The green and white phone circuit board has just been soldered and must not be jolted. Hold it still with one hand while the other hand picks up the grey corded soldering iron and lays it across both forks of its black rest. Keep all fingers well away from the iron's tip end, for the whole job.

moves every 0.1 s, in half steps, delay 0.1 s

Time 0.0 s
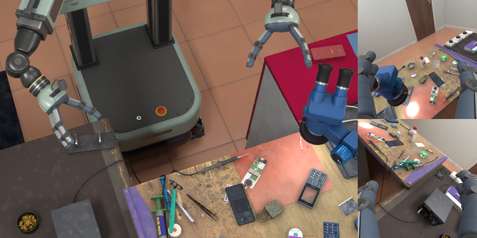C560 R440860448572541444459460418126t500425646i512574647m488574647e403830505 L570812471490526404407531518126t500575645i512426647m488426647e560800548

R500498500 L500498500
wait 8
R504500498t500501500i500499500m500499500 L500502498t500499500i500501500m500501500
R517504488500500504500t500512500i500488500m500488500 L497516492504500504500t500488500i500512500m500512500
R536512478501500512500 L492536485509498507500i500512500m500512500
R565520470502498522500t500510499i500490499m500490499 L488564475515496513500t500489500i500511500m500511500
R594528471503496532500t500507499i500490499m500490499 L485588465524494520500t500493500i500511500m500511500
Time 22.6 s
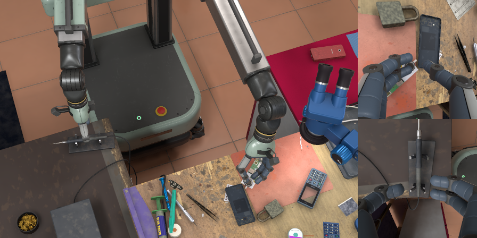C560 R434912473504599487477514596046t500469632i512531636m488532636e430843504 L560898428485588455408471472025t500522646i512480647m488480647e560839478

R502428476t500464507i500528503m500527503 L492438519t500539499i500460499m500461499
R500426480t500476502i500517501 L492440519t500531499i500472500m500473500
R500436484t500487499i500510499m500510499 L494448517t500518499i500484499m500483499
R501450488 L495460513t500508499i500492499m500492499
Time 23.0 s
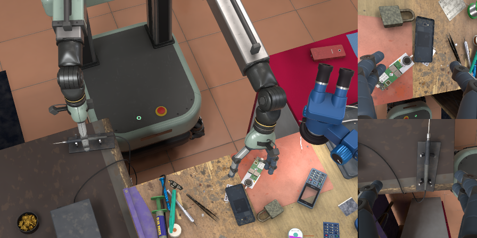C560 R434902469504599487477514596123t500429646i512569647m488569647e430835501 L559889431486588455408471472117t500568646i512434647m488434648e559832481

R501468492 L497474508
R500482498t500499500i500501500 Lt500500501
Lt500499500m500499500
Lt500499500
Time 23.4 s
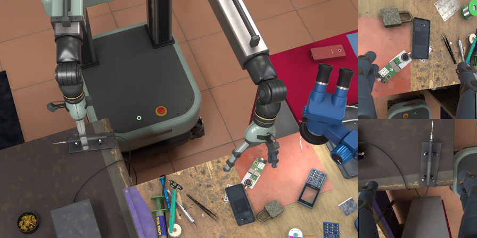C560 R434896467504599487477514596126t500425645i512574646m488574646e430830500 L559884432485588455408471472126t500576645i512426646m488427647e558827483

hold
hold
hold
hold
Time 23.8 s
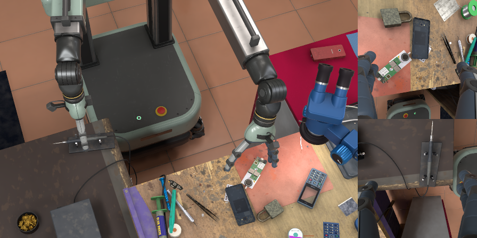C560 R434896467504599487477514596126t500425645i512574646m488574646e430830500 L559884432485588455408471472126t500575645i512426646m488426647e558827483

hold
hold
hold
hold
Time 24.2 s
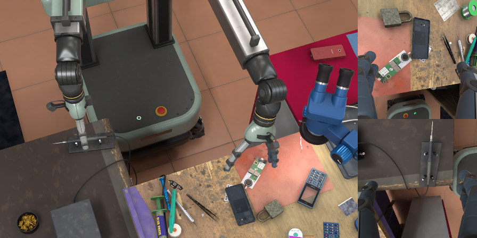C560 R434896467504599487477514596126t500425645i512574646m488574646e430830500 L559884432485588455408471472126t500575645i512426646m488426647e558827483

done
